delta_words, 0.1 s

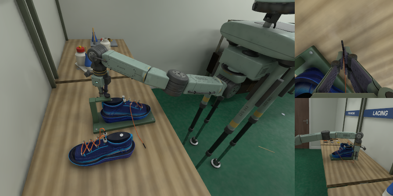R -194 517 608, -1 100 0, 25 0 97, 2. Base. Camera 577, 6 64 77, 100 -10 0

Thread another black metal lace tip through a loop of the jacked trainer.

R left 1 down 2 away 1 tipaway 0 close 2 B497503499
